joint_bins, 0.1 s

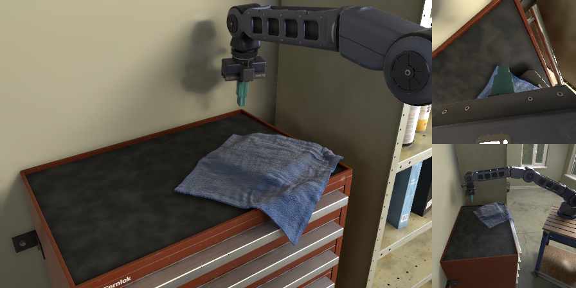R joints -37 59 -2 37 1 79 18, 954 512 1060, 8 4 -100, 30 -95 -2, 0. Camera -139 513 1496, 88 6 -46, 6 -100 -2

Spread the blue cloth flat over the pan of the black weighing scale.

128 128 128 127 128 128 128 0
